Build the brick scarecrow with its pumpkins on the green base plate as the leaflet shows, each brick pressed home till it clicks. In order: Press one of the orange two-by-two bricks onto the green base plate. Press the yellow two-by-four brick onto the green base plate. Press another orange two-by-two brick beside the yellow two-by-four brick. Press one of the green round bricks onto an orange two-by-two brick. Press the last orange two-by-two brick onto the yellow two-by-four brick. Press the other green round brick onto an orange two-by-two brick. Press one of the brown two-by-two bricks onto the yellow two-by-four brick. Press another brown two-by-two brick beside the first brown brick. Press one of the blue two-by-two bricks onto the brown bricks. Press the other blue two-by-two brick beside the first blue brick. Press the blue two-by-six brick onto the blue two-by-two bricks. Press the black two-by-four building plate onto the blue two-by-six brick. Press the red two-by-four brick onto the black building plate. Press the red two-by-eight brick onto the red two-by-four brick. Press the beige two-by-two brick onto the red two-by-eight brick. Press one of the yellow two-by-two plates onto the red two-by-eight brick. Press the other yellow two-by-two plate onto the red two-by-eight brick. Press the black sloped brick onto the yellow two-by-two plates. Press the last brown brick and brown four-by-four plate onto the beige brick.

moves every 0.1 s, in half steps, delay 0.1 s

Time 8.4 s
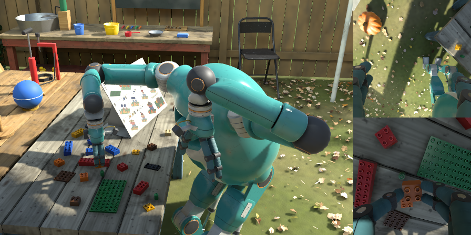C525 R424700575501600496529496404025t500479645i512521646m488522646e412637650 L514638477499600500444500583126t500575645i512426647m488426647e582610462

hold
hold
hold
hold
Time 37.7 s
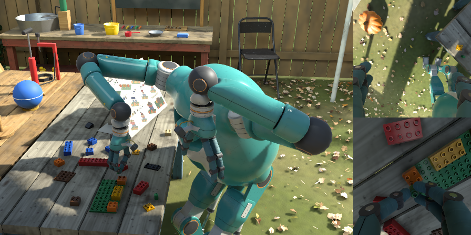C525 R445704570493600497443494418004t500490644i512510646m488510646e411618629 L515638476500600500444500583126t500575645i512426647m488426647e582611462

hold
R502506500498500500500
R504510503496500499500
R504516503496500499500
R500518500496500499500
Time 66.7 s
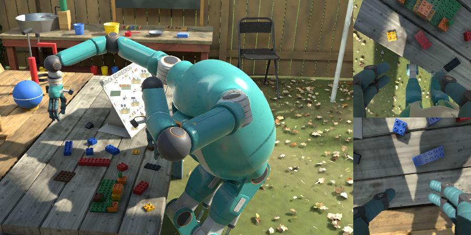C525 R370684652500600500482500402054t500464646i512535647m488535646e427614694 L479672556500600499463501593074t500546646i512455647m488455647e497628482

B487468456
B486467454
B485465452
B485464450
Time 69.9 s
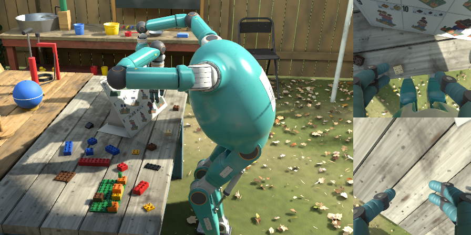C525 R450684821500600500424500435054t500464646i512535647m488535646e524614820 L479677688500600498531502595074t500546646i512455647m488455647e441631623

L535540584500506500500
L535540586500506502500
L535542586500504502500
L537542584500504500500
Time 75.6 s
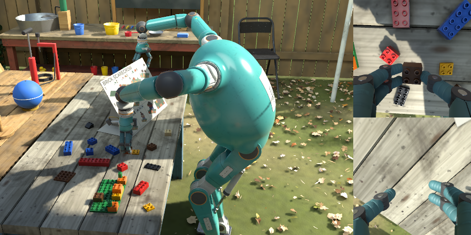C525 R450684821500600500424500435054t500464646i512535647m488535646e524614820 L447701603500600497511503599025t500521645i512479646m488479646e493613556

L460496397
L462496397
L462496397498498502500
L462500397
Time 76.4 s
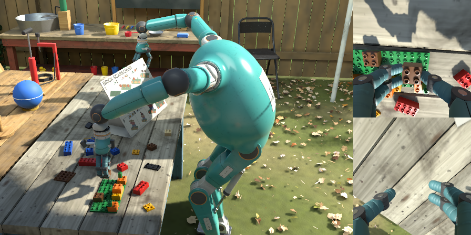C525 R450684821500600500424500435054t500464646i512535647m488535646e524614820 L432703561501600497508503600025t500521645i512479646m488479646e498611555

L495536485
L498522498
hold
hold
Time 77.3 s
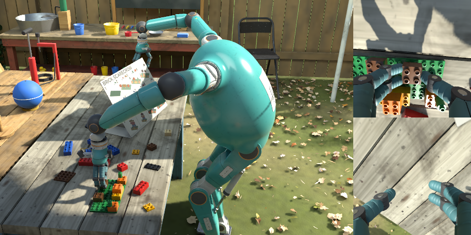C525 R450684821500600500424500435054t500464646i512535647m488535646e524614820 L430709557501600497507503600025t500521645i512479646m488479646e495614555

L498508500
L500510500
L500512500
L500514500
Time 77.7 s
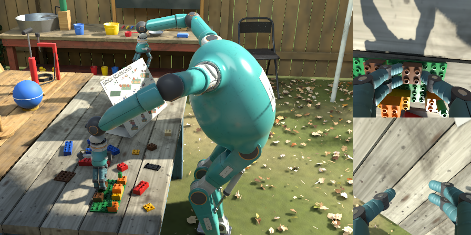C525 R450684821500600500424500435054t500464646i512535647m488535646e524614820 L429711557501600497507503600025t500521645i512479646m488479646e494615555

L500520500502500500500
L500524500
L500520500
hold
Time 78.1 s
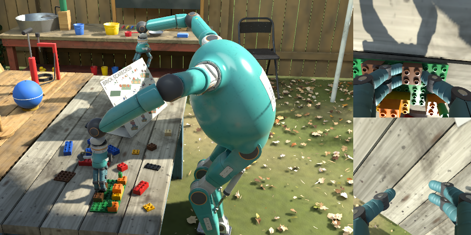C525 R450684821499600500424500435054t500464646i512535647m488535646e524614820 L429713557500600497506503600025t500521645i512479646m488479646e493616555

hold
L500508500t500480492i500516495m500516495
L500500500t500493498i500506499m500506499
L500498500t500501500i500499500m500499500
L500500500500500500500t500502500i500498500m500498500
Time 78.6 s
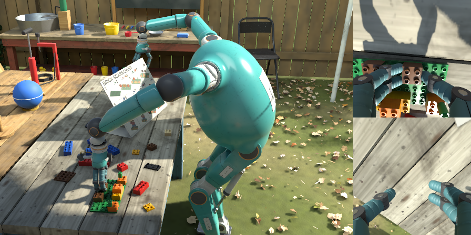C525 R450684821500600500424500435054t500464646i512535647m488535646e524614820 L429712557500600497507503600027t500522645i512478646m488478646e494616555

Lt500502500i500497500m500497500
Lt500503500i500496500m500496500
Lt500507500i500494500m500494500
Lt500506500
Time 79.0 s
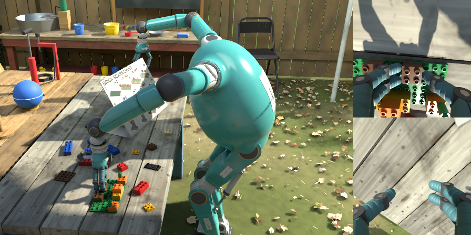C525 R450684821500600500424500435054t500464646i512535647m488535646e524614820 L429712557500600497507503600034t500526645i512474646m488474646e494616555

hold
L500496500t500505500i500495500m500495500
L500484500t500513500i500487500m500487500
L499472508t500515500i500485500m500485500
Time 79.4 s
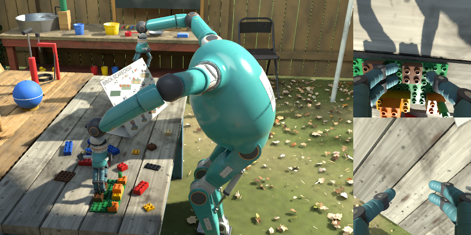C525 R450684821500600500424500435054t500464646i512535647m488535646e524614820 L430712557500600497507503600047t500533645i512469646m488468646e494616555

L493466527500504500500
L485466550500508500500
L476476575500512500500
L473488591500516500500
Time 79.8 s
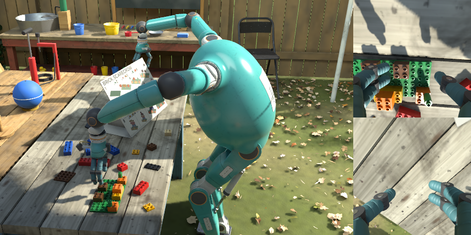C525 R450684821500600500424500435054t500464646i512535647m488535646e524614820 L427705564500600497511503599073t500546645i512456646m488455646e494614555

L471496598500518500500
L471500600500520500500
L471502600500520500500
L471500600500518500500
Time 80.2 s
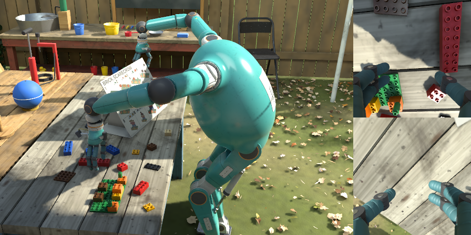C525 R450684821500600500424500435054t500464646i512535647m488535646e524614820 L421704586500600497525503597074t500546645i512455646m488455646e487619557

L471500598500518500500e445530531
L471500598502518500500e443524534
L471500598502518500500
L471502598500518500500
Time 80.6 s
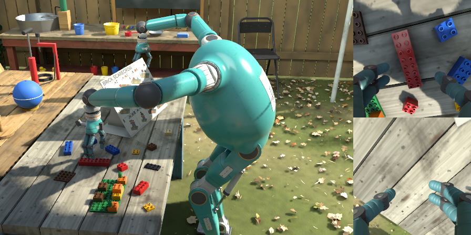C525 R450684821500600500424500435054t500464646i512535647m488535646e524614820 L415704607499600497538503593074t500546645i512455646m488455646e475626564

L471500598500518500500
L471502598500520500500
L471502598500520502500
L472502595500518502500
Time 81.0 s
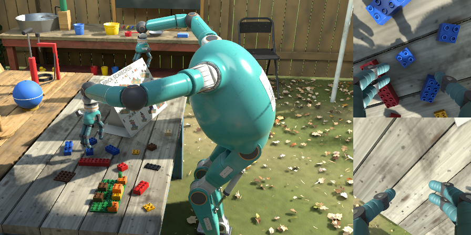C525 R450684821500600500424500435054t500464646i512535647m488535646e524614820 L408704631498600497552504585074t500546645i512455646m488455646e459634578

L476506583502516500500
L482512566502512500500
L488518543500506500500
L494516523
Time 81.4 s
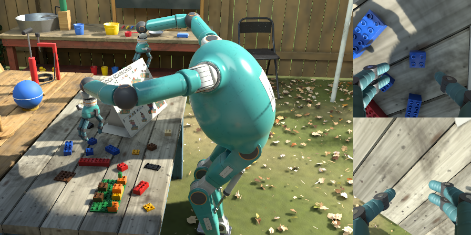C525 R450684821500600500424500435054t500464646i512535647m488535646e524614820 L403706646498600497560503580074t500546645i512455646m488455646e451639590

L499510508
hold
hold
hold
L500500500500502500500
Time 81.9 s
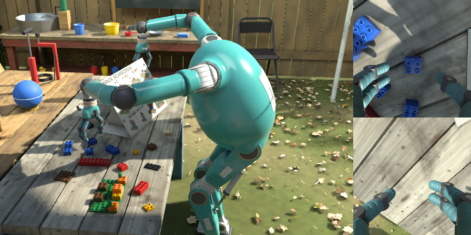C525 R450684821500600500424500435054t500464646i512535647m488535646e524614820 L403707647498600497560504580074t500546645i512455646m488455646e451639591

Lt500498500i500502500m500502500
L498506502500498500500t500489500i500510500m500510500
L495516503500494500500t500487500i500512500m500512500
L495526505500494500500t500488500i500512500m500512500
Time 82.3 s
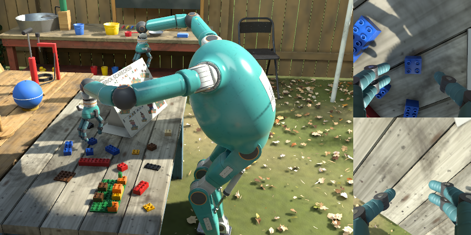C525 R450684821500600500424500435054t500464646i512535647m488535646e524614820 L403708647498600497559504581063t500540645i512460646m488460646e451640591

L497530506500494500500t500488500i500512500m500512500
L499524504t500489500i500512500m500512500
L500516500t500488500i500512500m500512500
Lt500496499i500503499m500503499
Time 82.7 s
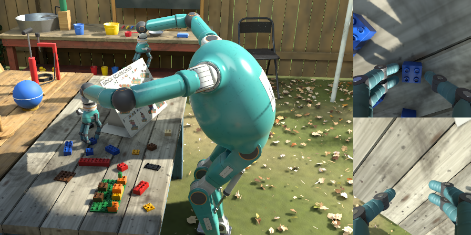C525 R450684821500600500424500435054t500464646i512535647m488535646e524614820 L402713648498600497556503583037t500527645i512473647m488473647e450643592

L500502500t500488496i500509497m500509497
Lt500479491i500516494m500516494
Lt500474489i500520493m500520493
Lt500476489
Lt500476489i500521493m500520493
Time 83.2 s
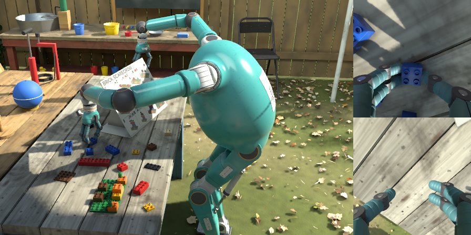C525 R450684821500600500424500435054t500464646i512535647m488535646e524614820 L402714648498600497556504583025t500521644i512478646m488478646e450643592

hold
L500490500
L500476500
L502458490500498502500
L507446473
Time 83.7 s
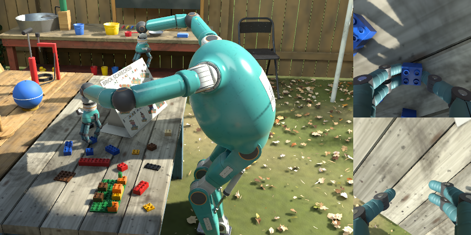C525 R450684821500600500424500435054t500464646i512535647m488535646e524614820 L402712648498600497556504582025t500521644i512478646m488478646e450642592

L516448446500494500500e525460454
L523460421502488498500
L528476404502484498500
L531492398500482500500
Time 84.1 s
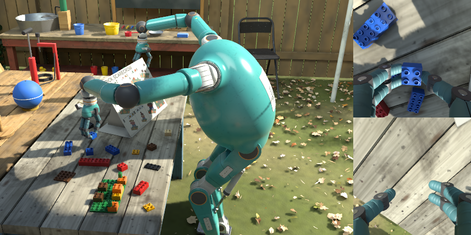C525 R450684821499600500424500435054t500464646i512535647m488535646e524613820 L405701637498600497552504585025t500521644i512478646m488478646e456634582

L531498398498482500500
L529498398500482500500
L529498398500482498500
L531500398500482498500
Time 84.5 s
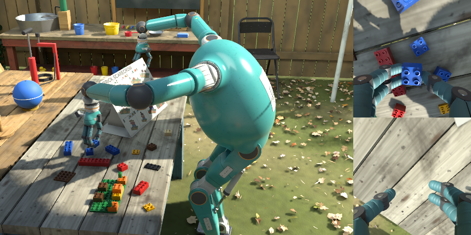C525 R450684821500600500424500435054t500464646i512535647m488535646e524613820 L412700615498600497540503592025t500521644i512478646m488478646e469628568

L531500398500484500500
L529498398498484500500
L529498398498482500500
L531500398500482500500
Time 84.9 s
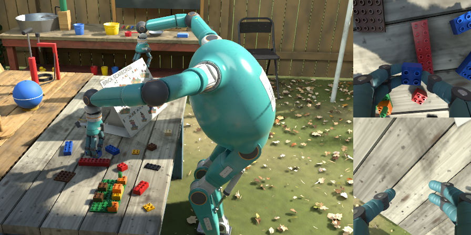C525 R450684821500600500424500435054t500464646i512535647m488535646e524613820 L419700593499600497528503596025t500521644i512478646m488478646e483621559

L532500396500482500500
L529500398500482500500
L527504407500484500500
L525508419500488500500
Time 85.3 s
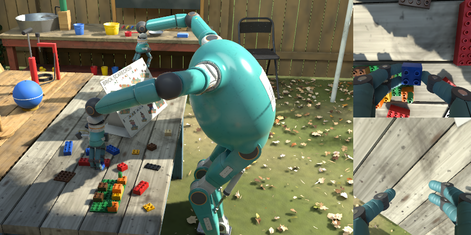C525 R450684821500600500424500435054t500464646i512535647m488535646e524613820 L426700570499600497515503599025t500521644i512478646m488478646e494614556

L517512442498492500500
L511516465498494500500
L505514485
hold
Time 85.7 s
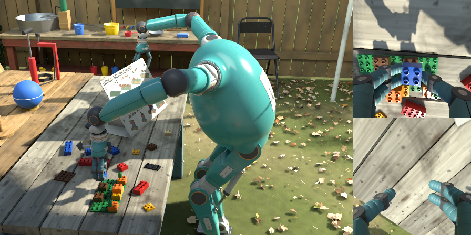C525 R450684821500600500424500435054t500464646i512535647m488535646e524613820 L430703557499600497507503600025t500521644i512478646m488478646e497611555

hold
L498506502
L498510502
L500514502
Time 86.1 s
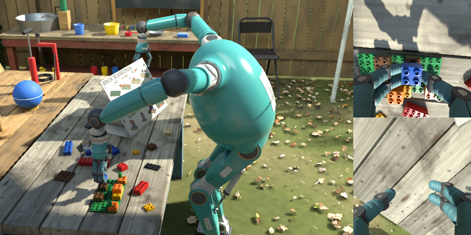C525 R450684821500600500424500435054t500464646i512535647m488535646e524613820 L430704557499600497507503600025t500521644i512478646m488478646e497612555

L500516502502500500500
L500514500
L500512500
L500512500
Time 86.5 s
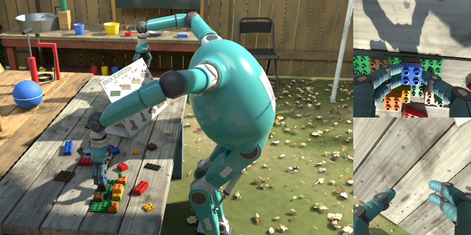C525 R450684821500600500424500435054t500464646i512535647m488535646e524613820 L430707557499600498507503600025t500521644i512478646m488478646e496613555

L500514500
L500520500
L500524500
hold
